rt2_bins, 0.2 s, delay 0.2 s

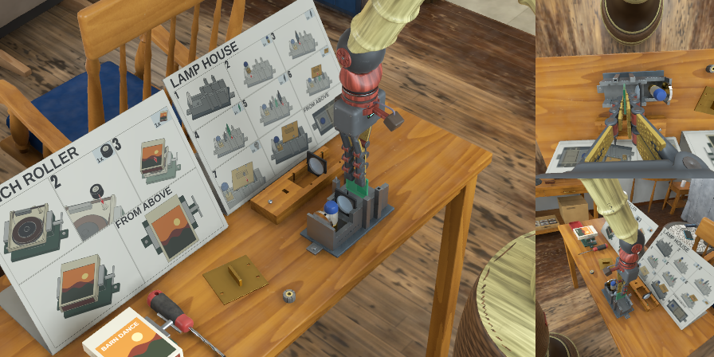R 532 -52 113, -1 0 -100, -6 100 0, 3. Base. Camera -283 883 1206, 56 -49 -67, -68 -73 -4

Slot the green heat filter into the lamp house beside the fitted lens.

0 128 129 121 128 126 129 230 128 128 128
